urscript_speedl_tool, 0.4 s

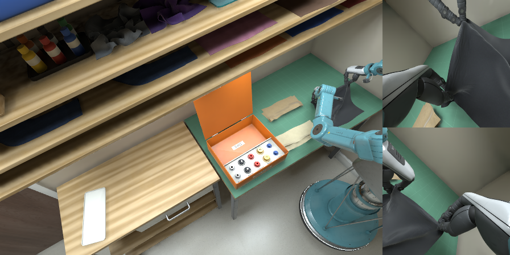R 763 1052 921, -2 100 4, -45 -4 89, 0, tips 14 36 124, 22 45 124, 6 47 125. L 601 1138 868, 0 100 0, -21 -1 -98, 0, tips 16 -41 124, 24 -50 126, 3 -46 125. Base. Camera 1178, -13 83 55, 99 16 0

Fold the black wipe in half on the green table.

speedl(in_tool([0.008, -0.034, -0.002, -0.07, 0.01, 0.00]), a=5) # right
rq_move(255) # right
set_thumb([0.000, 0.000, 0.000]) # right
set_index([0.000, 0.000, 0.000]) # right
set_middle([0.000, 0.000, 0.000]) # right
speedl(in_tool([-0.004, 0.043, -0.071, 0.07, 0.00, -0.46]), a=5) # left
rq_move(255) # left
set_thumb([0.000, 0.000, 0.000]) # left
set_index([0.000, 0.000, 0.000]) # left
set_middle([0.000, 0.000, 0.000]) # left
set_base([0.000, 0.000, 0.000])
